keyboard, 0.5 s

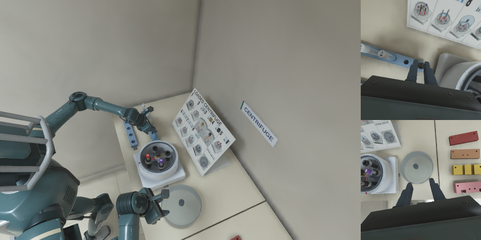R -40 800 275, 43 87 26, 52 0 -86, 43. L -123 941 760, 47 85 24, 47 0 -88, 16. Base. Camera 1050, 2 75 67, 100 -3 0

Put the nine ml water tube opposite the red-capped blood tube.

L> d8 r74 s14 e1 x16
